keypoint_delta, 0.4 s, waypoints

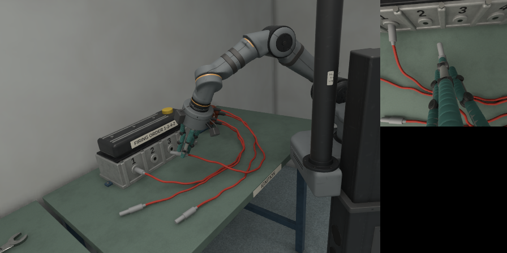R -83 452 872, -38 89 24, 9 -22 97, 21. Base. Camera 544, -5 38 92, 99 13 0

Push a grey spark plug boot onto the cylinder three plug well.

R492505525504491541506499499 B500500500
